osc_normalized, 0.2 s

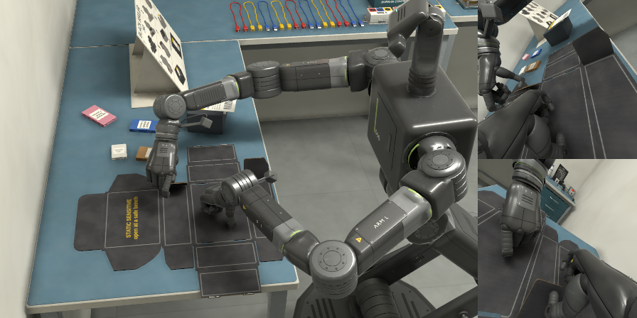R 633 -52 41, 2 8 -100, 24 97 8, 28, tips 17 17 106, 16 77 107, 6 44 74, -10 40 66, -22 39 60. L 499 23 -1, 1 0 -100, -43 90 -1, 29, tips 16 -17 107, 16 -78 107, 6 -43 74, -10 -40 66, -22 -39 60. Base. Camera 616 1182 1175, -10 -76 -64, -99 12 1

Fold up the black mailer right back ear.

[0.000, 0.069, -0.115, 0.000, 0.000, 0.000, 0.40, -0.007, -0.004, 0.002, 0.000, 0.000, 0.000, 0.000, 0.000, 0.000, 0.000, 0.000, 0.000, 0.000, 0.000, 0.000, 0.000, 0.000, 0.000, 0.000, 0.000, 0.000, 0.31, 0.000, 0.000, 0.000, 0.000, 0.000, 0.000, 0.000, 0.000, 0.000, 0.000, 0.000, 0.000, 0.000, 0.000, 0.000, 0.000, 0.000, 0.000]
